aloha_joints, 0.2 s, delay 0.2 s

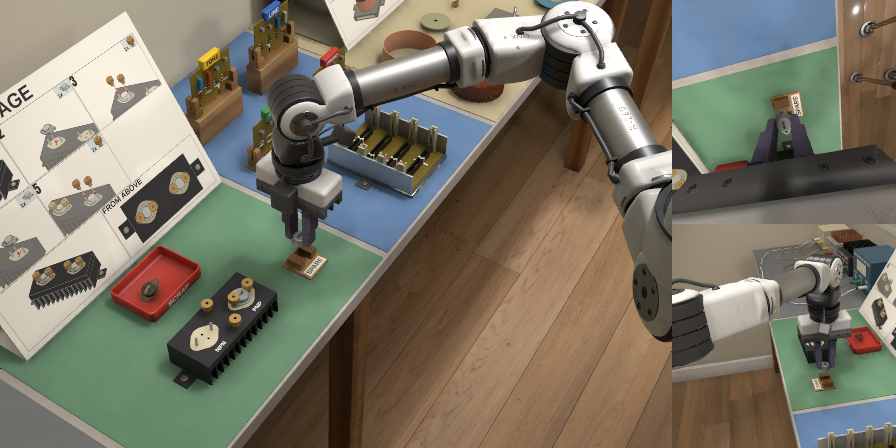R joints 39 102 -96 102 -80 82 -39, 737 103 63, 0 0 -100, -98 -19 0, 19. Torso joints 602. Base. Camera 78 721 984, 49 -51 -71, -72 -70 1
[0.681, 1.772, -1.669, 1.780, -1.392, 1.433, -0.689, 0.17, 0.602, 0.000, 0.000, 0.000]

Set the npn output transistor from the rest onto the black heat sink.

[0.558, 1.808, -1.633, 1.745, -1.345, 1.469, -0.606, 0.00, 0.602, 0.000, 0.000, 0.000]
